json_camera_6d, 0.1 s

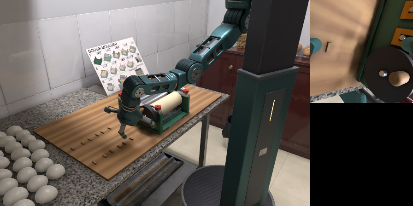R -79 87 1089, 17 40 90, 66 -73 20, 130, tips 0 -74 152, 64 37 152, -63 36 153. Base. Camera 644, -1 -90 -44
{"arm": {"position": [-0.079, 0.087, 1.089], "rotation": [-0.733, -0.560, 0.386, 0.659, -0.726, 0.197], "gripper": 0.130, "thumb": [0.000, -0.074, 0.152], "index": [0.064, 0.037, 0.152], "middle": [-0.063, 0.036, 0.153]}, "base": [0.000, 0.000, 0.000]}

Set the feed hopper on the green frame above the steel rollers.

{"arm": {"position": [-0.079, 0.074, 1.082], "rotation": [-0.732, -0.561, 0.387, 0.659, -0.725, 0.197], "gripper": 0.131, "thumb": [0.000, -0.074, 0.152], "index": [0.064, 0.037, 0.153], "middle": [-0.063, 0.036, 0.153]}, "base": [0.000, 0.000, 0.000]}
